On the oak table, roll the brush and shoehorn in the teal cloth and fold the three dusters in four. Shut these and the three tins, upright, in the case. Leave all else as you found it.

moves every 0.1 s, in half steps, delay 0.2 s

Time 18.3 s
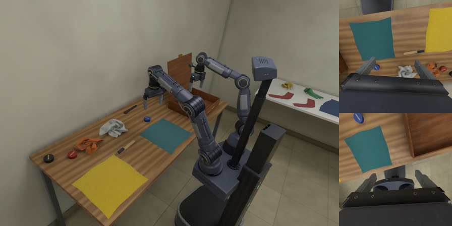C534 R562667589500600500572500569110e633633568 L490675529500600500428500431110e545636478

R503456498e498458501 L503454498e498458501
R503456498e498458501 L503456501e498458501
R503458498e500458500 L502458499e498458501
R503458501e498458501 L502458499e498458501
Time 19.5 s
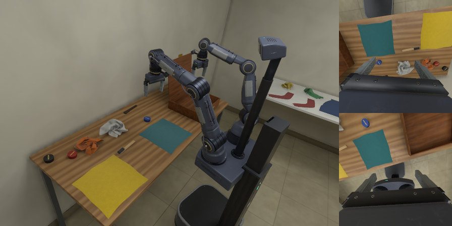C534 R562646589500600500572500569110e634610568 L489654529500600500428500431110e546613477

hold
L499500494500508500500
L496506489500518500500
L492510486500528500500
L488512484501534502500
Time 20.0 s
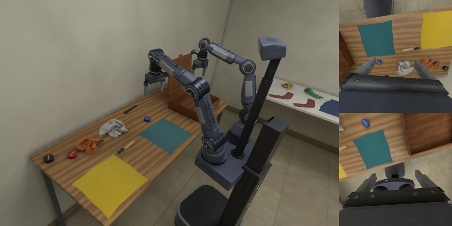C534 R562646589500600500572500569110e634610568 L489654529500600500427500432110e545613477

L487514482500538500500
L487514482500538500500
L485516483500538500500
L487514482500536500500
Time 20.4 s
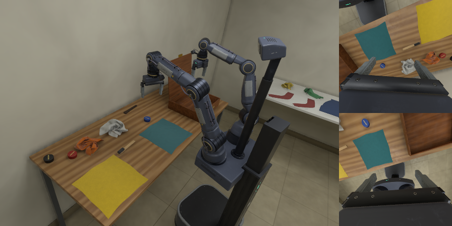C534 R562646589500600500572500569110e634610568 L486657525500600500413500451110e545613475

L487514482500538500500
L487514482501538502500
L487516482499538503500
L486514480498538501500
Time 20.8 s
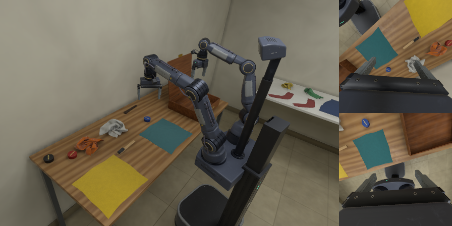C534 R562646589500600500572500569110e634610568 L482661521501600500402501481110e544614473

L487514482500538500500
L487514482500538500500
L487516482500538500500
L487514482500536500500
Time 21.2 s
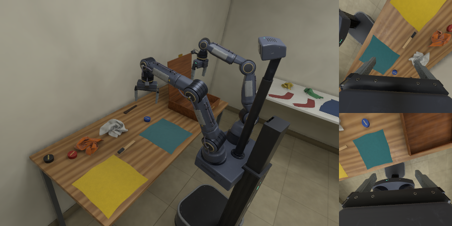C534 R562646589500600500572500569110e634610568 L479664518500600500400500505110e543615473

L487514482501536502500
L487514482501538502500
L488514484500534500500
L490512487500530500500
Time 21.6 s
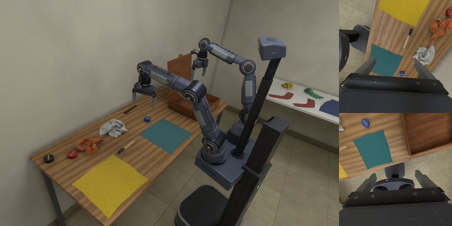C534 R562646589500600500572500569110e634610568 L476668514500600500407500536110e541616471

L493508488498524501500
L497504490498516501500
L500502496500508500500
hold
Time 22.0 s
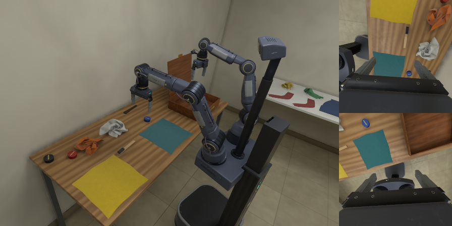C534 R562646589500600500572500569110e634610568 L473671511500600500416500554110e540616471

hold
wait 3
L506496499
L506494499
hold
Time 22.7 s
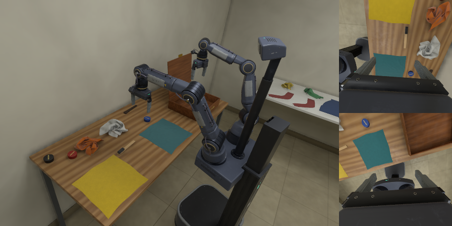C534 R562646589500600500572500569110e634610568 L473671511500600500418500557110e540616471

hold
hold
L496520500500500500460
L488544503501500502460
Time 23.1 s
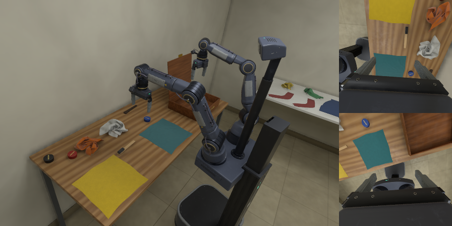C534 R562646589500600500572500569110e634610568 L473671511500600500417500556110e540616470

L477570504501498502460
L472584504
L470592504500498500460
L468592505500498500469
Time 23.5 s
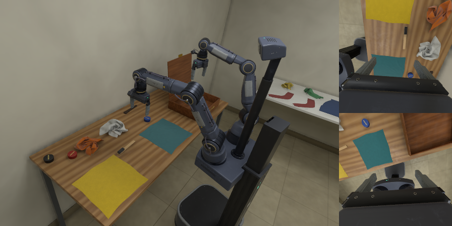C534 R562646589500600500572500569110e634610568 L469682511500600500417500556093e536619472

L468592505
L468594505501498502500
L470594504
L470588504501498502500
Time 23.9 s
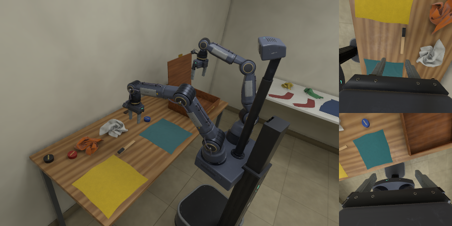C534 R562646589500600500572500569110e634610568 L463699512500600500417500555055e530623475

L468590505
L469588506500498500500
L472584504
L474576503499498503500
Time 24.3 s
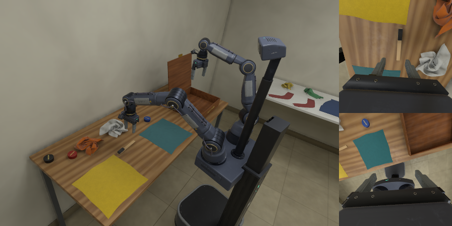C534 R562646589500600500572500569110e634610568 L455720513500600500416500554055e520632479

L480554502
L489540502
L496518500
hold
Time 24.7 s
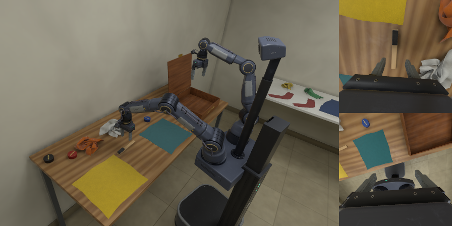C534 R562646589500600500572500569110e634610568 L449736514500600500415500553055e513642483

hold
L503498501
L503500501500500500485
L504512500500498500500
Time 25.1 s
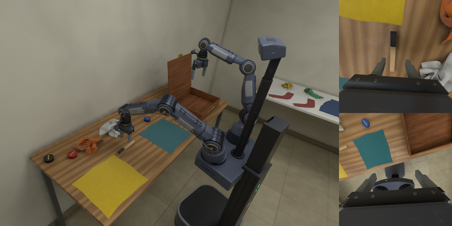C534 R562646589500600500572500569110e634610568 L449739514499600500415499553055e511644483

L506524499
L508530498500498500500
L507530496
L507530496500498500500
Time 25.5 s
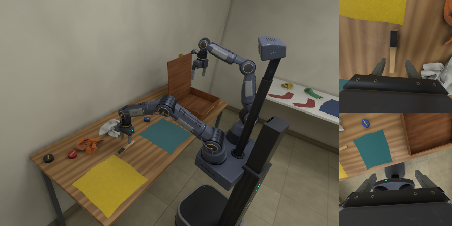C534 R562646589500600500572500569110e634610568 L449743514500600500415500552053e511645483

L507530496
L506530499500498500500
L506530499500498500500
L506518499
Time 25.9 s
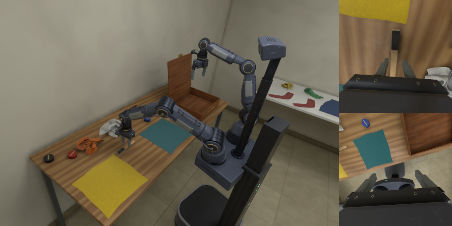C534 R562646589500600500572500569110e634610568 L450750514500600500414500551040e509648484

hold
hold
hold
hold
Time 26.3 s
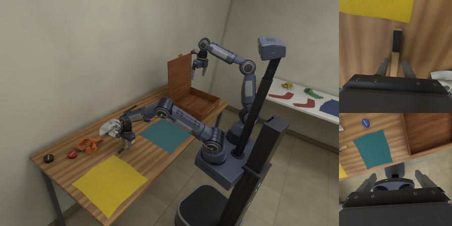C534 R562646589500600500572500569110e634610568 L450753513500600500414500550040e508650484

hold
L500496500
hold
hold
L503498501
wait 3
L503500501
L503502501
L504504500
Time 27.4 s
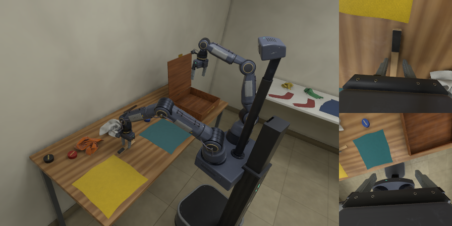C534 R562646589500600500572500569110e634610568 L450753513500600500414500550040e508650484

L503504498
hold
L503502501
L503502501
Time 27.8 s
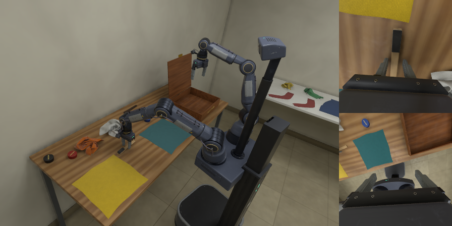C534 R562646589500600500572500569110e634610568 L450754513500600500414500550040e508650484

L503504501
hold
L503502501
L502502499
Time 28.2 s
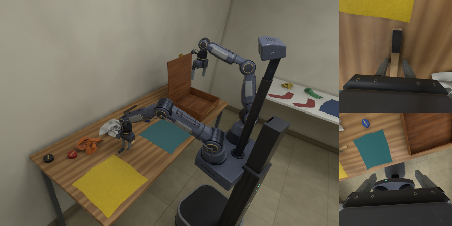C534 R562646589500600500572500569110e634610568 L450755513500600500414500550040e507651484

L502502499
L503502501
L504502500
L504502500
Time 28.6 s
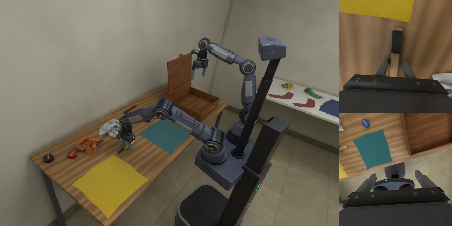C534 R562646589500600500572500569110e634610568 L450756513500600500414500550040e507652484

L504504500
L503498501
hold
hold
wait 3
